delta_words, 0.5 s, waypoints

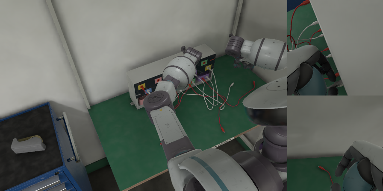R 511 980 1107, -6 95 30, 99 9 -8, 7, tips 24 39 133, 26 78 135, 9 54 93. L 156 1068 1098, 28 89 35, 82 -41 39, 4, tips 22 -41 132, 28 -76 136, 8 -56 82. Base. Camera 1190, -6 73 68, 100 8 0

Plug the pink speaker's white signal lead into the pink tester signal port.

R right 0 close 1t500500499i499500500m500500500 L right 5 up 1 near 11 tipnear 5 cw 3 tipright 2 open 1t502500501i500500500m500501510 B500500500
